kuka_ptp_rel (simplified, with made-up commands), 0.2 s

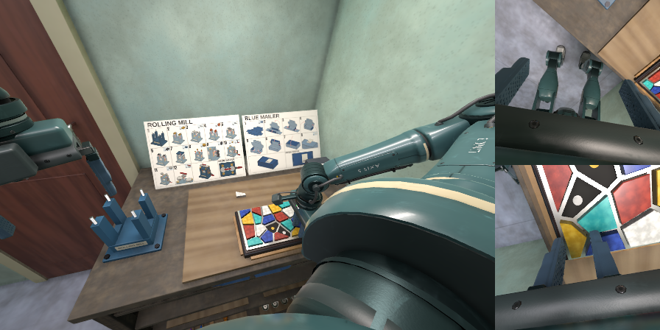R joints 30 108 -63 138 -103 57 155, 227 -390 65, 0 0 -100, 89 -46 0, 30. L joints 112 21 -85 94 -68 101 -104, 414 44 336, 0 0 -100, 0 -100 0, 110. Torso joints 408. Base. Head -41 35. Camera 96 -58 533, 62 -54 -57, -66 -75 0

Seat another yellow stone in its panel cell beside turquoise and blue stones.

R: PTP_REL {A1 0.08, A2 0.12, A3 0.09, A4 0.07, A5 0.21, A6 0.08, A7 -0.09}
R: GRIP(38.6)
